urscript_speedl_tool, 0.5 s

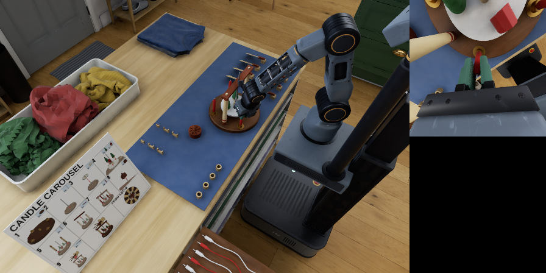R 171 959 826, -12 97 23, 89 0 45, 13. Base. Camera 1083, 0 81 59, 100 0 0

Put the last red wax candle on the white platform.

speedl(in_tool([-0.006, 0.000, 0.021, 0.00, 0.00, 0.00]), a=5)
rq_move(255)
set_base([0.000, 0.000, 0.000])
